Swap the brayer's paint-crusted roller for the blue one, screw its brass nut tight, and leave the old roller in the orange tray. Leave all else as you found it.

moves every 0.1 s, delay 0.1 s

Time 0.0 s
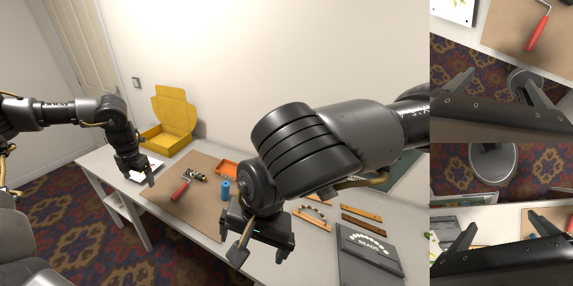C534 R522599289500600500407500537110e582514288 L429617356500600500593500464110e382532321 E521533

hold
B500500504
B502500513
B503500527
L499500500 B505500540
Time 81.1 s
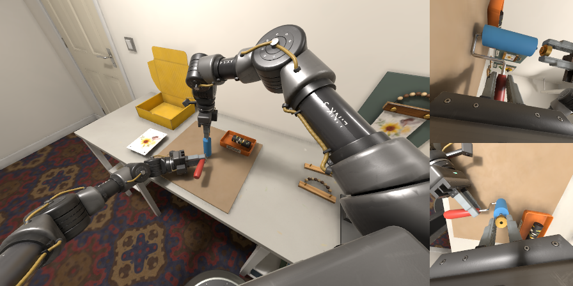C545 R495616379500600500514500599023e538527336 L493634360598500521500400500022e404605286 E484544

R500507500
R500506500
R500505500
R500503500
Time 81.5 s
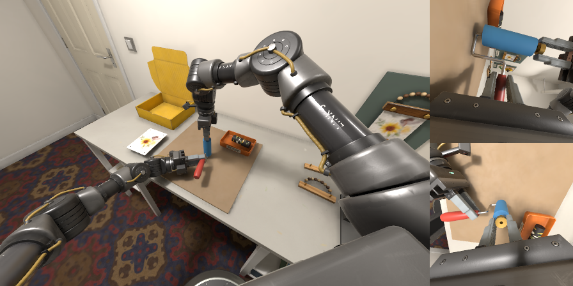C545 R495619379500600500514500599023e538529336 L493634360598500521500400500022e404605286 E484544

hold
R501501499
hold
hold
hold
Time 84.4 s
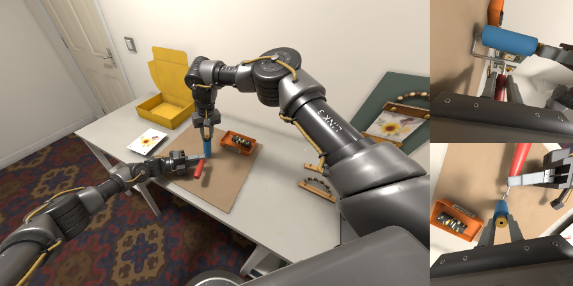C545 R495620379500600500403500474033e539537339 L493634360598500521500400500022e404605286 E484544

hold
hold
hold
R500500500500478500500e499492498
R500500500500456500500
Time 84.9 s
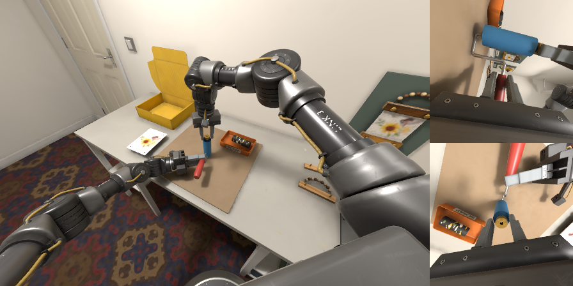C545 R495620379500600500403500477033e539538339 L493634360598500521500400500022e404605286 E484544

R500499499500443500500
R500499499500441500500
R500499500500440500500
R500500500500440501500
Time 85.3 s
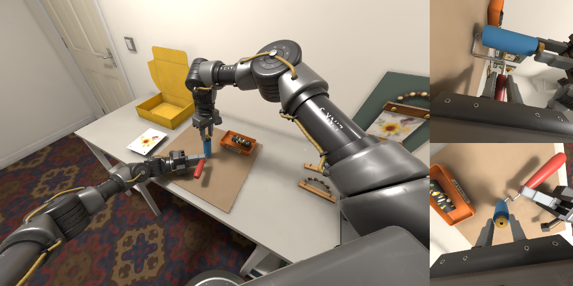C545 R495620379500600500439500421033e539533338 L493634360598500521500400500022e404605286 E484544

R500499500500440501500e500495499
R501499499500440500500e501499500
R500499500501440500500e500500500
R500500500500440500500e500501500
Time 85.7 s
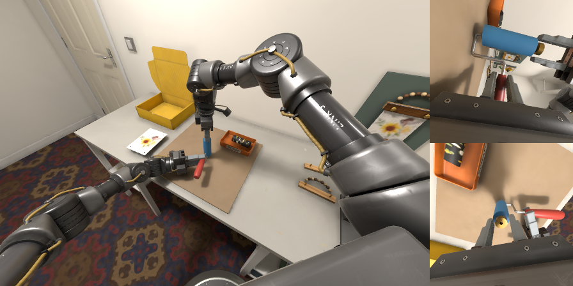C545 R495619379500600499519500402033e538531337 L493634360598500521500400500022e404605286 E484544

R500500500500440500500e500501500
R500500500500441500500e500498499
R500500499500440500500e501498499
R500499500500440501500e501501501
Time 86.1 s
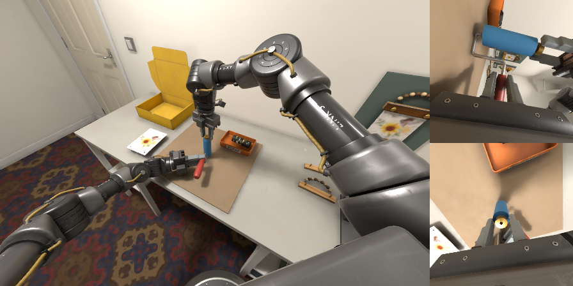C545 R495620379500600500585500448033e538530337 L493634360598500521500400500022e404605286 E484544

R500499500500440501500e502501501
R500499500500441500500e501498499
R500499499501440500500e500500500
R499499500501439500500e500500500
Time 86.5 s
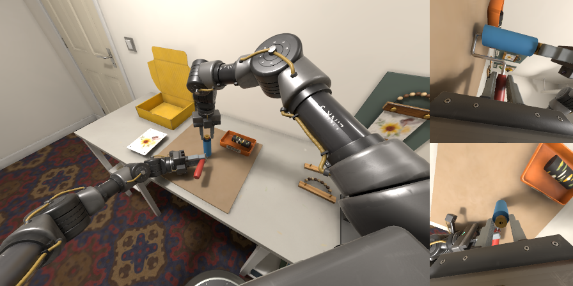C545 R495620379500600499596500527033e538530337 L493634360598500521500400500022e404605286 E484544

R500500500500440500500e501501500
R501500500500441500500e500499500
R501500500500441500500e501500500
R500499500500441500500e500498499
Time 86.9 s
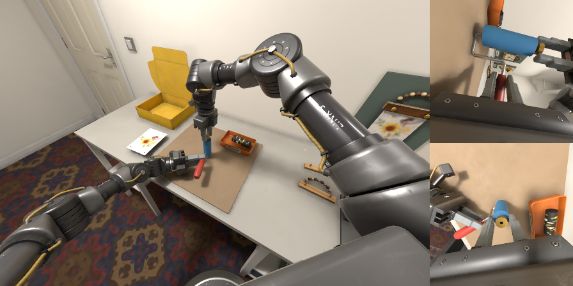C545 R495619379500600500544500590033e538530337 L493634360598500521500400500022e404605286 E484544

R500499500500440501500e500499500
R500499500500441501500e500501501
R500500500500449500500
R500500499500459500500
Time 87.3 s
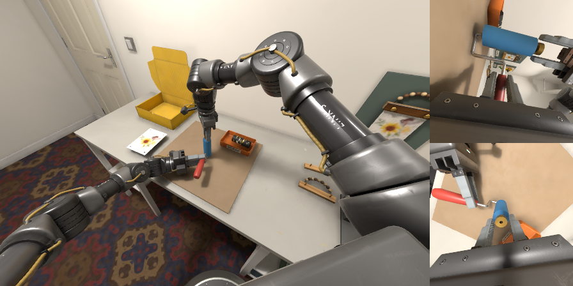C545 R495619379499600500463500593033e539530337 L493634360598500521500400500022e404605286 E484544

R500499499500476500500
hold
R500500500
R500500500500500500476
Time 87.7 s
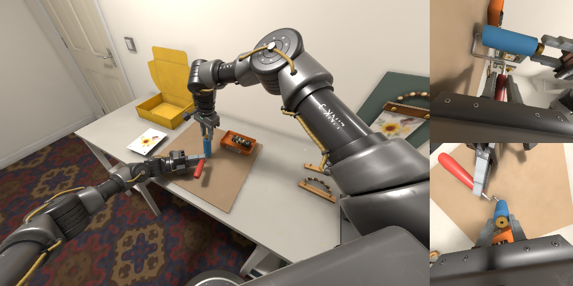C545 R495619379500600500431500572033e538528336 L493634360598500521500400500022e404605286 E484544

hold
hold
hold
hold
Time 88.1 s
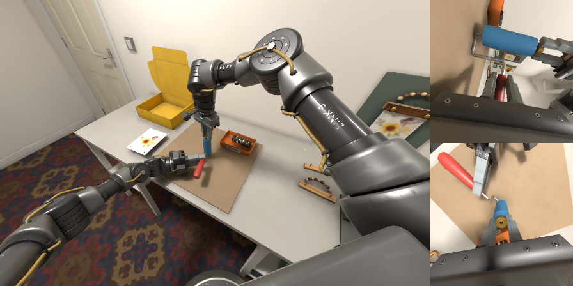C545 R495619379500600500431500572023e538528336 L493634360598500521500400500022e404605286 E484544

hold
R500500500500523500500
R500500500500547500500
R500500500500559500500
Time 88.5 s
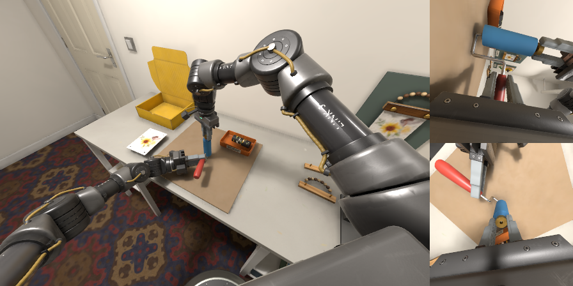C545 R495619379500600500447500585023e538529336 L493634360598500521500400500022e404605286 E484544

R500500500500559500500
R500500499500560500500
R500500499500560500500e501509503
R500500500500560500500e500503501
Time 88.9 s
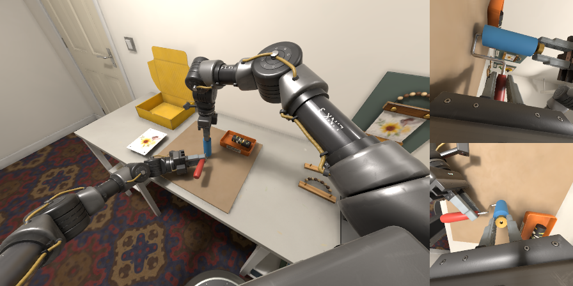C545 R495619379500600500526500596023e539534338 L493634360598500521500400500022e404605286 E484544

R500500500500560500500e499500500
R500500500500560500500e499500500
R500500500500559500500e499500500
R500500500500560500500e499500500
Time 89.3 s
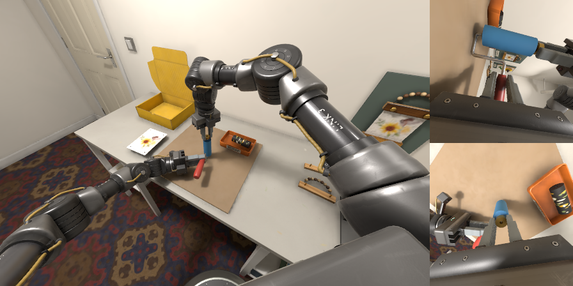C545 R495619379500600500589500545023e539535338 L493634360598500521500400500022e404605286 E484544

R500500499500560500500e499499500
R500500500500560500500e499500500
R500500500499560500500e499498499
R500500500499560500500e500501500
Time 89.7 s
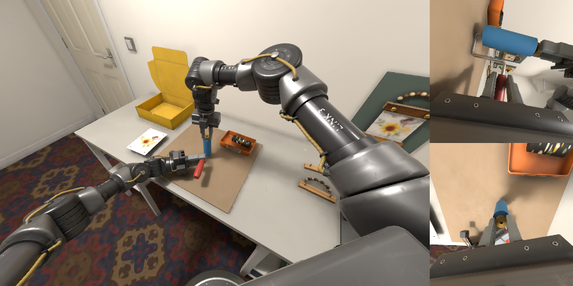C545 R495619379500600500593500464023e539535338 L493634360598500521500400500022e404605286 E484544

R500500500500560500500e500499500
R500500500500561500500e500499500
R500500499500560500500e500499500
R500500500500560500500e500503501
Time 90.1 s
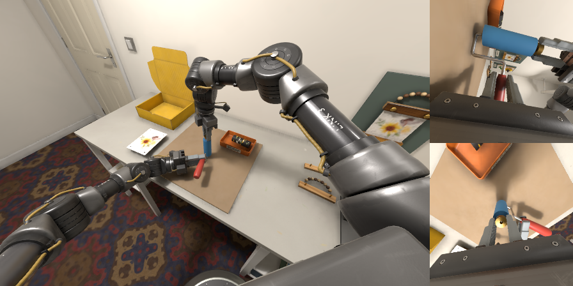C545 R495619379500600500537500407023e539535338 L493634360598500521500400500022e404605286 E484544

R500500500499561500500e499501500
R500500500499560500500e500501500
R500500499500560500500e500499500
R500500499500560500500e500502501
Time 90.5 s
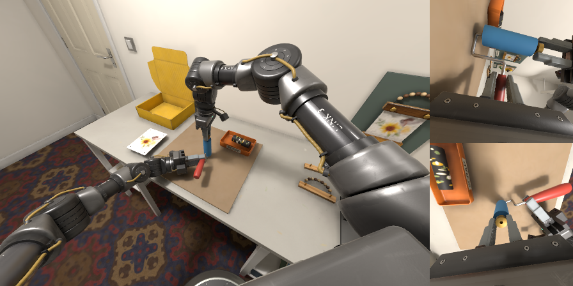C545 R495620379500600500455500411023e539535338 L493634360598500521500400500022e404605286 E484544

R500500500500559500500e500500500
R500500500499557500500
R500500500500550500510
R500500500500532500500
